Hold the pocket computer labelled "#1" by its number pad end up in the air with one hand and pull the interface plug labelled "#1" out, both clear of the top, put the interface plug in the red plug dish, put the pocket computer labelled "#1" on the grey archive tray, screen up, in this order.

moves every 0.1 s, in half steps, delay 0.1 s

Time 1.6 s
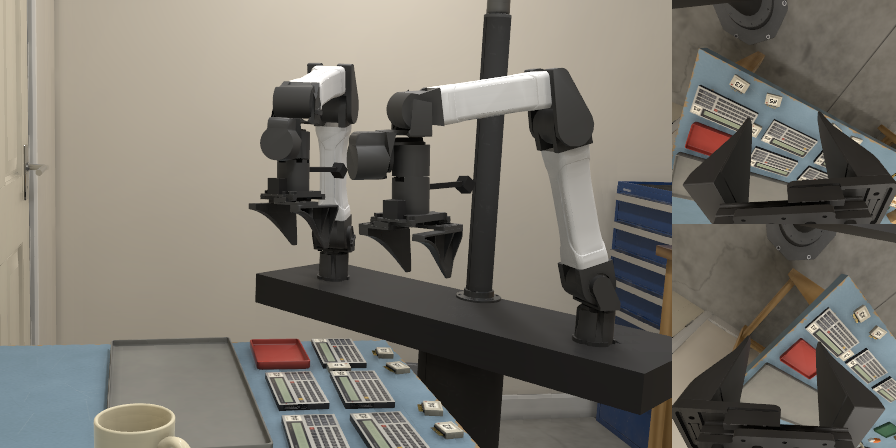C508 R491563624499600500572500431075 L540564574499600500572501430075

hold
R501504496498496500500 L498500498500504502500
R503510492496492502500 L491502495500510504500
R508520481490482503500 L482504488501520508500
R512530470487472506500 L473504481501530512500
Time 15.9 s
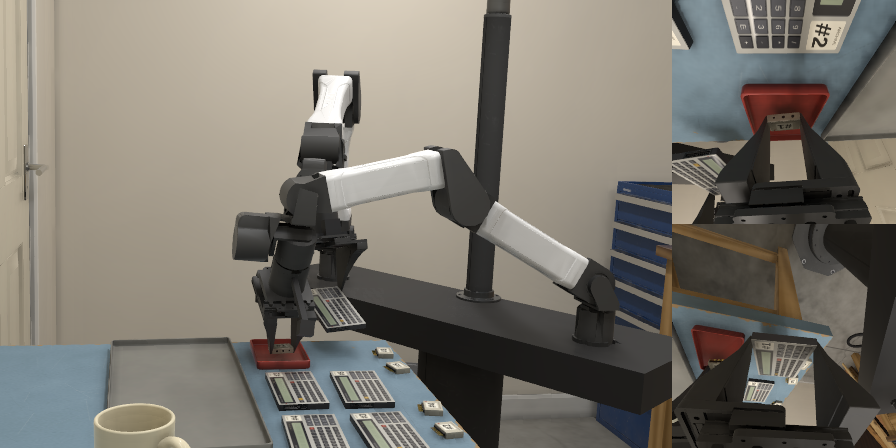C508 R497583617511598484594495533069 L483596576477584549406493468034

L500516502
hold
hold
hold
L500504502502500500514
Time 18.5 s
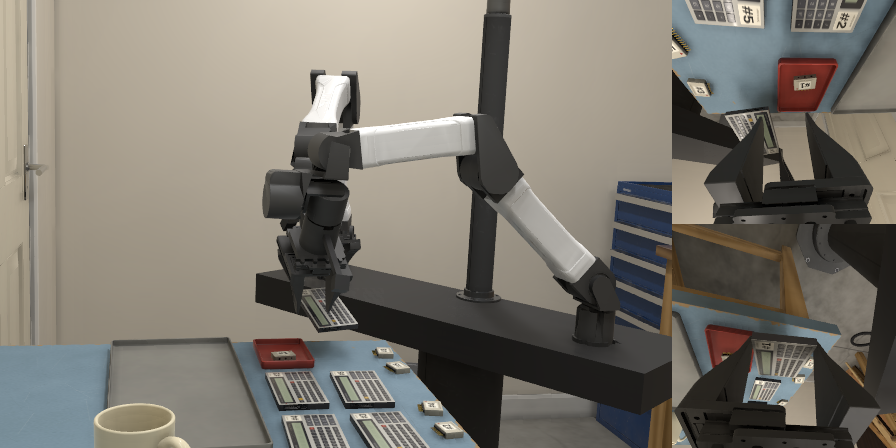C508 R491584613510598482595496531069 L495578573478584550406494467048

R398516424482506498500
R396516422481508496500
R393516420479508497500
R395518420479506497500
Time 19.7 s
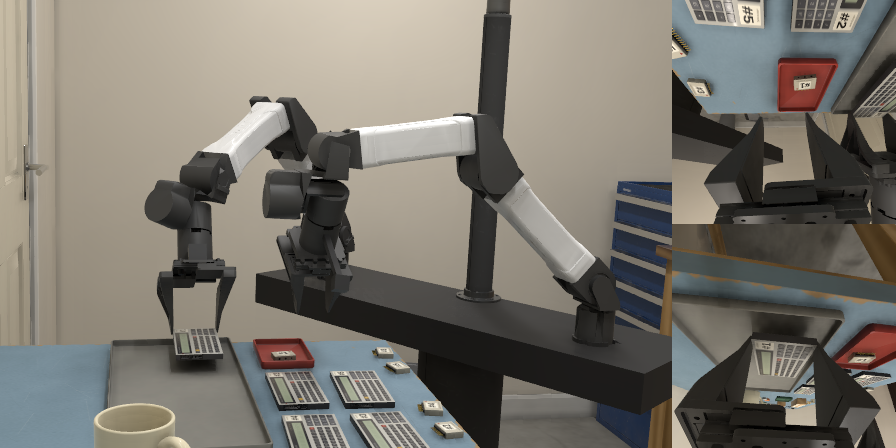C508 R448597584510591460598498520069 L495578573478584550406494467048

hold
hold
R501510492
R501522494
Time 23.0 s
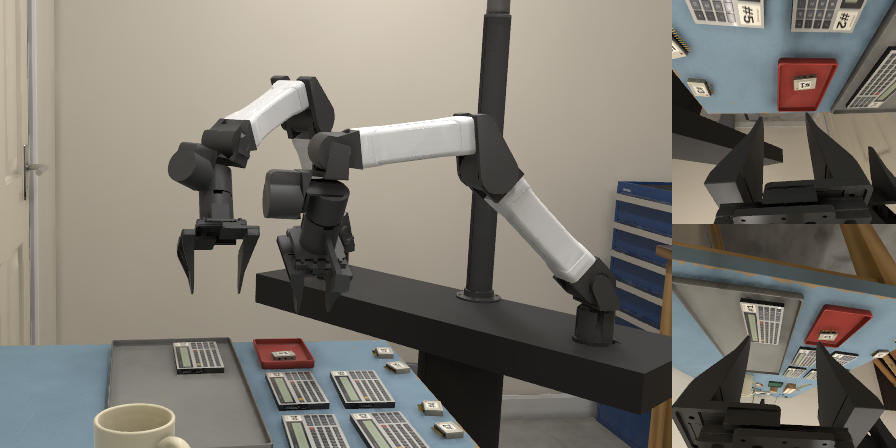C508 R455581595511590457598498521075 L495578573478584550406494467048

hold
hold
hold
hold
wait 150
done
